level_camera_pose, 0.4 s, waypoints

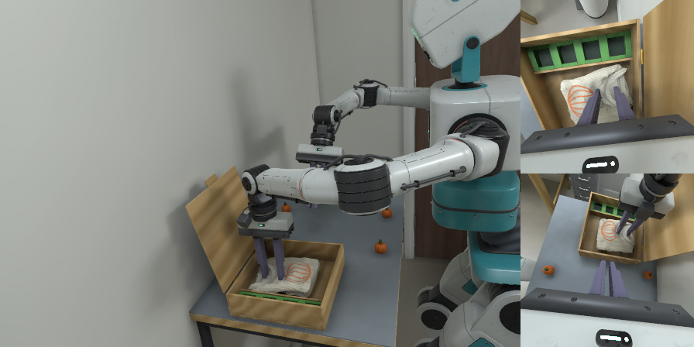R 85 460 958, -28 84 -47, -93 -11 36, 9. L -47 570 814, 0 100 -1, -93 1 36, 32. Base. Camera 609, -5 34 94, 99 14 0
R521615490472584453407489536009 L488642453500600499407501536032 B500500500

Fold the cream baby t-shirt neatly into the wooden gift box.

R521615490472584453407489536010 L488644453500600499407500536029
